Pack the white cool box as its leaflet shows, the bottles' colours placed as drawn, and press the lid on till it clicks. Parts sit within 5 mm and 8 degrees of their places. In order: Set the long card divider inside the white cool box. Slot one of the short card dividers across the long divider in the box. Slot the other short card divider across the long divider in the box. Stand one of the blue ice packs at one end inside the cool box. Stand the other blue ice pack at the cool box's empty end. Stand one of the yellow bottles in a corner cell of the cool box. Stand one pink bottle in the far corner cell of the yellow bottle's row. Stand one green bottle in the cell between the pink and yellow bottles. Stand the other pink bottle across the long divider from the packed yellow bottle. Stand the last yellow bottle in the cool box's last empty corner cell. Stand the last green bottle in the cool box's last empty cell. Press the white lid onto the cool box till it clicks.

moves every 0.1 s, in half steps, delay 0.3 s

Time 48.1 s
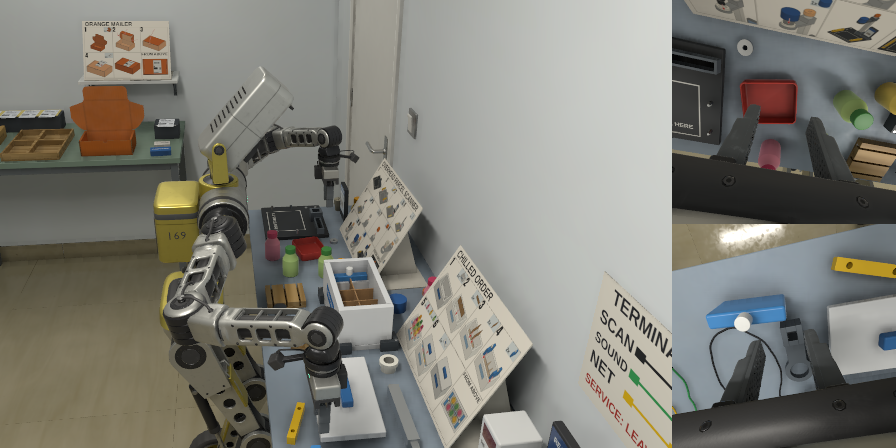C527 R501729481500600501483499598040e436688509 L501716715500600500515500401047e450681763

hold
hold
hold
hold
R500516500
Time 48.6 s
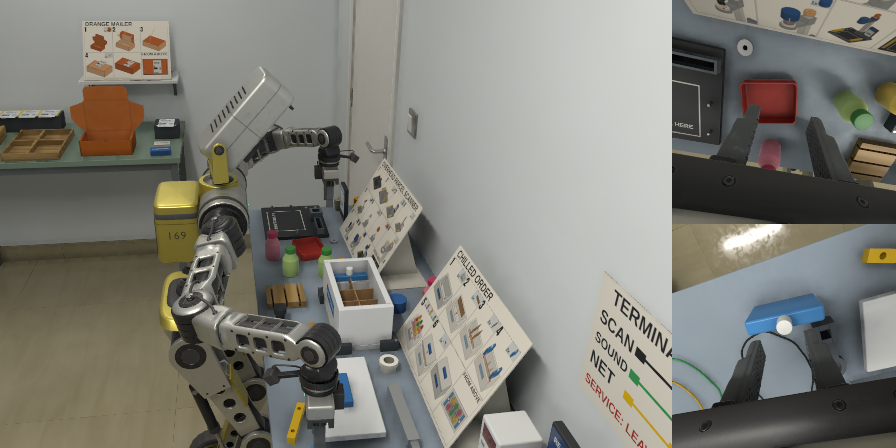C527 R500729471501600500490500600040e440687509 L501716715500600500515500401047e450681763

R500534500
R500544500
R500546500
R501540501
R500532500500502500500
R500518500
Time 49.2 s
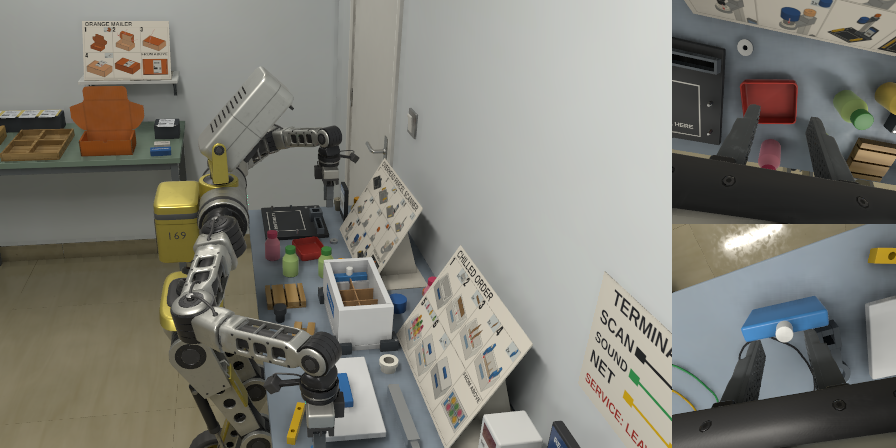C527 R500735471500600500490500600040e439687509 L501716715500600500515500401047e450681763

R500506500
hold
hold
R500500500500500500460
hold
hold
